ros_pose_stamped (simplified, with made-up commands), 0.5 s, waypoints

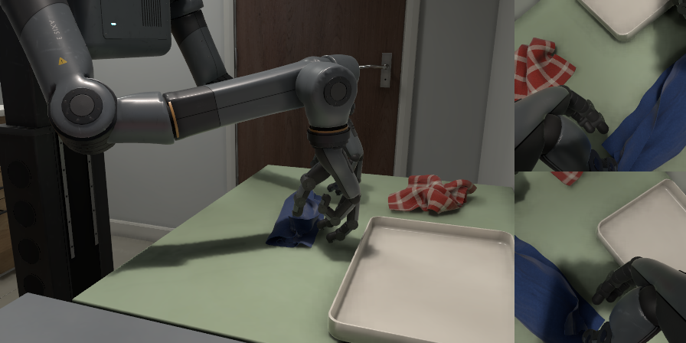R 516 -90 48, -54 -7 -84, 80 28 -54, 42, tips 17 23 123, 26 72 125, 6 92 127, -13 40 67. L 480 143 51, -52 -7 -85, -86 6 51, 39, tips 17 -23 123, 26 -71 125, 6 -87 126, -13 -40 67. Base. Camera 715 -835 333, -36 90 -26, 93 37 0
right_pose: {position: {x: 0.5158, y: -0.0898, z: 0.0483}, orientation: {x: -0.568, y: -0.772, z: 0.197, w: 0.205}}
right_gripper: {position: 0.0422}
right_thumb: {thumb_x: 0.0172, thumb_y: 0.0230, thumb_z: 0.1231}
right_index: {index_x: 0.0258, index_y: 0.0719, index_z: 0.1249}
right_middle: {middle_x: 0.0056, middle_y: 0.0916, middle_z: 0.1266}
right_ring: {ring_x: -0.0131, ring_y: 0.0405, ring_z: 0.0665}
left_pose: {position: {x: 0.4799, y: 0.1428, z: 0.0508}, orientation: {x: 0.666, y: -0.696, z: -0.159, w: 0.218}}
left_gripper: {position: 0.0391}
left_thumb: {thumb_x: 0.0167, thumb_y: -0.0235, thumb_z: 0.1234}
left_index: {index_x: 0.0257, index_y: -0.0709, index_z: 0.1250}
left_middle: {middle_x: 0.0056, middle_y: -0.0873, middle_z: 0.1264}
left_ring: {ring_x: -0.0131, ring_y: -0.0404, ring_z: 0.0671}
base: {forward: 0.0000, left: 0.0000, turn_left: 0.000}

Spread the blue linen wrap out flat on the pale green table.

right_pose: {position: {x: 0.3959, y: -0.1065, z: 0.0626}, orientation: {x: -0.589, y: -0.807, z: 0.026, w: 0.024}}
right_gripper: {position: 0.0305}
right_thumb: {thumb_x: 0.0172, thumb_y: 0.0228, thumb_z: 0.1235}
right_index: {index_x: 0.0258, index_y: 0.0699, index_z: 0.1249}
right_middle: {middle_x: 0.0056, middle_y: 0.0706, middle_z: 0.1251}
right_ring: {ring_x: -0.0131, ring_y: 0.0406, ring_z: 0.0665}
left_pose: {position: {x: 0.3633, y: 0.1279, z: 0.0625}, orientation: {x: 0.691, y: -0.722, z: -0.023, w: 0.030}}
left_gripper: {position: 0.0303}
left_thumb: {thumb_x: 0.0172, thumb_y: -0.0228, thumb_z: 0.1243}
left_index: {index_x: 0.0259, index_y: -0.0698, index_z: 0.1250}
left_middle: {middle_x: 0.0056, middle_y: -0.0702, middle_z: 0.1245}
left_ring: {ring_x: -0.0132, ring_y: -0.0404, ring_z: 0.0672}
